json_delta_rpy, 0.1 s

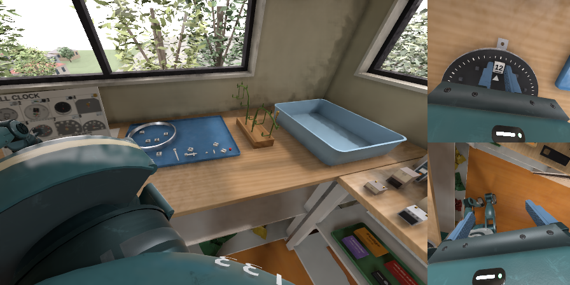R 349 -312 404, 0 0 -100, 0 -100 0, 110. L -61 775 45, 11 16 -98, 82 -57 0, 25. Base. Head 45 38. Camera 90 61 490, 56 56 -62, 71 -71 0

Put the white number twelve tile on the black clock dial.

{"left": {"grip": 0.33}}
